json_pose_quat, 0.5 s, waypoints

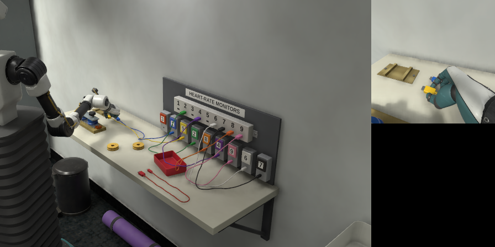R 594 -251 900, 34 44 -83, 80 -60 1, 5, tips 17 33 124, 15 62 125, 6 45 62, -10 43 56, -22 42 51. Base. Camera -1429 -1200 1829, 89 21 -41, 24 -97 1
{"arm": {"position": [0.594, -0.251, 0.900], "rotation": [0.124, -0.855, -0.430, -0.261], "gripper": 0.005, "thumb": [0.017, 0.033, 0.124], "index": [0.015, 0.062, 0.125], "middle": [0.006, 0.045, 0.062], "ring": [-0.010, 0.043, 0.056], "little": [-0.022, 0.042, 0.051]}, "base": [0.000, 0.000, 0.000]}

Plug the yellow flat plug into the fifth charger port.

{"arm": {"position": [0.556, -0.265, 1.010], "rotation": [0.093, -0.831, -0.450, -0.313], "gripper": 0.000, "thumb": [0.018, 0.054, 0.116], "index": [0.019, 0.042, 0.117], "middle": [0.006, 0.045, 0.063], "ring": [-0.011, 0.043, 0.056], "little": [-0.022, 0.042, 0.050]}}
